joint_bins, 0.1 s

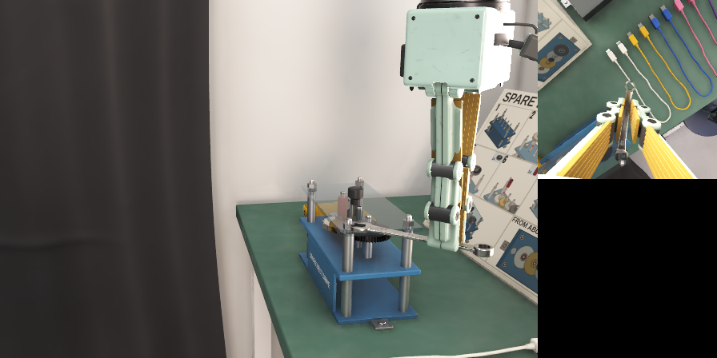R joints 59 40 104 -1 36 77, 426 -659 153, 0 -1 -100, -70 71 0, 12. Torso joints 202. Base. Camera -143 -348 370, 95 -17 -25, -18 -98 0

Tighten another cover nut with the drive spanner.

127 128 128 128 128 129 0 128 128 128 128
